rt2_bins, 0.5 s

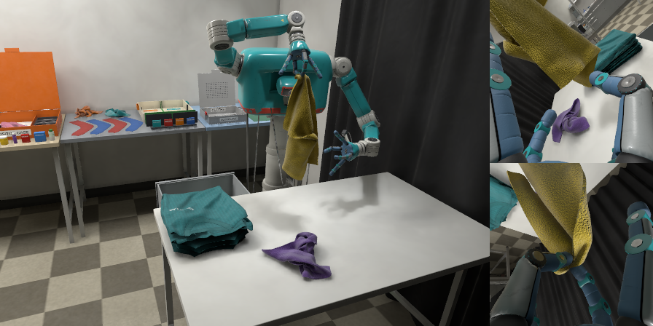R 467 -53 1407, 58 2 -82, 80 20 57, 2, tips 0 -8 120, 80 0 120, 0 7 120, -83 0 119. L 425 122 1072, 25 -97 -3, -97 -25 0, 58, tips 0 35 123, 95 0 110, 0 -36 123, -94 0 110. Base. Camera 1773 -472 1615, -91 15 -39, 15 99 3

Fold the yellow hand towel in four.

0 131 129 128 128 128 175 255 128 128 128 128 128 128 128 128 128 128 128 128 122 127 128 128 128 125 138 128 128 128 128 128 128 128 128 128 128 128 128 128 128 128
